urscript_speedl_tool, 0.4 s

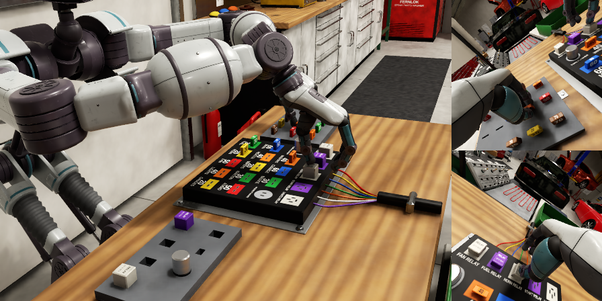R 194 443 977, 1 100 0, 90 -1 -43, 36, tips 20 30 153, 34 86 154, 9 86 155. L 189 481 1329, 5 100 -2, -89 5 46, 6, tips 21 -44 154, 34 -71 155, 9 -71 154. Base. Camera 525, -2 39 92, 100 4 0

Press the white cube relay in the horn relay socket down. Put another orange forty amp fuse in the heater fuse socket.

speedl(in_tool([0.001, -0.002, -0.005, 0.00, 0.00, 0.00]), a=5) # right
rq_move(176) # right
set_thumb([0.004, -0.003, 0.001]) # right
set_index([0.000, 0.000, 0.000]) # right
set_middle([0.000, 0.000, 0.000]) # right
speedl(in_tool([0.000, 0.000, 0.000, 0.00, 0.00, 0.00]), a=5) # left
rq_move(255) # left
set_thumb([0.003, -0.044, -0.015]) # left
set_index([-0.004, 0.008, -0.008]) # left
set_middle([-0.002, 0.007, -0.006]) # left
set_base([0.000, 0.000, 0.000])
